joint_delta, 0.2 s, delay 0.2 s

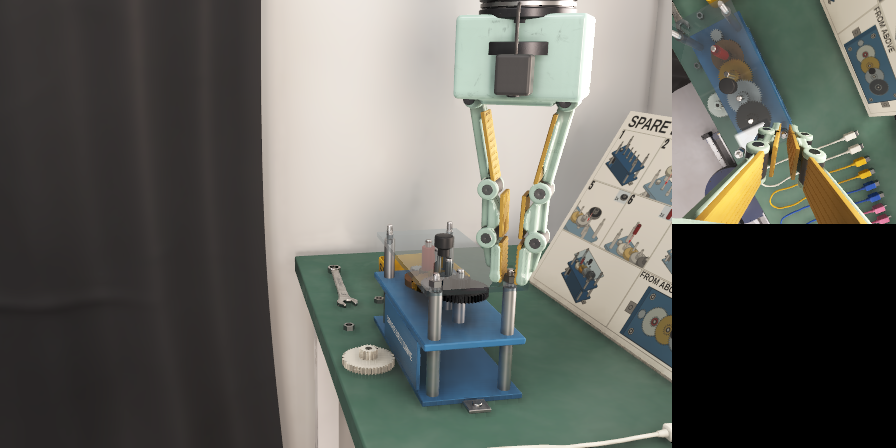R joints 54 43 98 0 39 -20, 507 -648 153, 0 0 -100, -56 -83 0, 12. Torso joints 202. Base. Camera -143 -348 370, 95 -17 -25, -18 -98 0

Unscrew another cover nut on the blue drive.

R499500503496495126488 B500500500
